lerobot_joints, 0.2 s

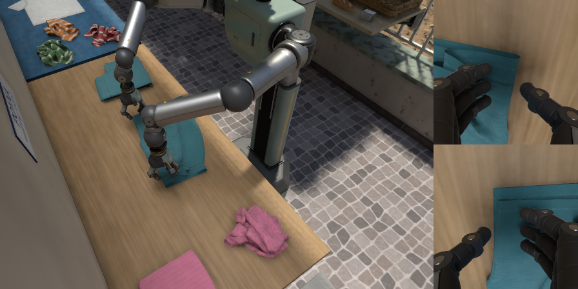R joints 102 22 -127 79 -60 17 -32, 613 -184 893, 0 0 -100, -100 1 0, 35, tips 0 -27 145, 23 25 147, 0 25 147, -23 25 147. L joints 93 19 -112 59 -73 12 -49, 658 193 892, 0 0 -100, 100 -1 0, 35, tips 0 27 145, 23 -25 146, 0 -26 147, -23 -25 147. Torso joints 757. Base. Camera 856 879 1898, -35 -53 -77, -83 56 -1
{"right_j1.pos": 102.5, "right_j2.pos": 21.7, "right_j3.pos": -126.8, "right_j4.pos": 78.8, "right_j5.pos": -60.2, "right_j6.pos": 17.3, "right_j7.pos": -31.8, "right_grip.pos": 28, "right_thumb_x.pos": 0.0, "right_thumb_y.pos": -27.4, "right_thumb_z.pos": 144.8, "right_index_x.pos": 23.0, "right_index_y.pos": 25.5, "right_index_z.pos": 146.8, "right_middle_x.pos": 0.0, "right_middle_y.pos": 25.5, "right_middle_z.pos": 146.7, "right_ring_x.pos": -23.0, "right_ring_y.pos": 25.4, "right_ring_z.pos": 146.7, "left_j1.pos": 92.7, "left_j2.pos": 19.3, "left_j3.pos": -111.7, "left_j4.pos": 59.4, "left_j5.pos": -72.7, "left_j6.pos": 12.4, "left_j7.pos": -48.7, "left_grip.pos": 27, "left_thumb_x.pos": 0.0, "left_thumb_y.pos": 26.7, "left_thumb_z.pos": 144.7, "left_index_x.pos": 23.0, "left_index_y.pos": -25.3, "left_index_z.pos": 146.5, "left_middle_x.pos": 0.0, "left_middle_y.pos": -25.6, "left_middle_z.pos": 146.6, "left_ring_x.pos": -23.0, "left_ring_y.pos": -25.1, "left_ring_z.pos": 146.7, "t1.pos": 757.5, "forward.pos": 0.0, "left.pos": 0.0, "turn_left.pos": 0.0}

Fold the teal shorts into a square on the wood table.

{"right_j1.pos": 100.5, "right_j2.pos": 21.9, "right_j3.pos": -125.8, "right_j4.pos": 78.5, "right_j5.pos": -60.3, "right_j6.pos": 15.6, "right_j7.pos": -32.0, "right_grip.pos": 28, "right_thumb_x.pos": 0.0, "right_thumb_y.pos": -27.5, "right_thumb_z.pos": 144.7, "right_index_x.pos": 23.0, "right_index_y.pos": 25.2, "right_index_z.pos": 146.8, "right_middle_x.pos": 0.0, "right_middle_y.pos": 25.2, "right_middle_z.pos": 146.1, "right_ring_x.pos": -23.0, "right_ring_y.pos": 25.0, "right_ring_z.pos": 146.7, "left_j1.pos": 91.4, "left_j2.pos": 18.7, "left_j3.pos": -112.1, "left_j4.pos": 58.2, "left_j5.pos": -71.7, "left_j6.pos": 12.1, "left_j7.pos": -49.1, "left_grip.pos": 28, "left_thumb_x.pos": 0.0, "left_thumb_y.pos": 27.0, "left_thumb_z.pos": 145.1, "left_index_x.pos": 23.0, "left_index_y.pos": -25.2, "left_index_z.pos": 146.7, "left_middle_x.pos": 0.0, "left_middle_y.pos": -25.9, "left_middle_z.pos": 146.7, "left_ring_x.pos": -23.0, "left_ring_y.pos": -25.5, "left_ring_z.pos": 146.8, "t1.pos": 758.4, "forward.pos": 0.1, "left.pos": 0.0, "turn_left.pos": 0.0}
